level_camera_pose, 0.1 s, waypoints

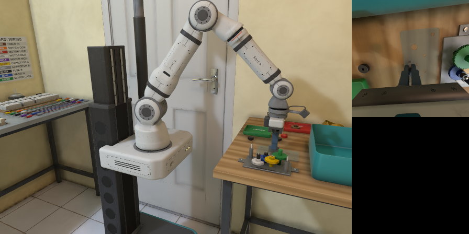R 369 392 870, -1 100 1, -45 1 -90, 5. Base. Camera 1236, -1 29 96, 100 2 0
R592598467499600501455501410005 B500500500

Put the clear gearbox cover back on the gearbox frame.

R592590467499600501455500410000
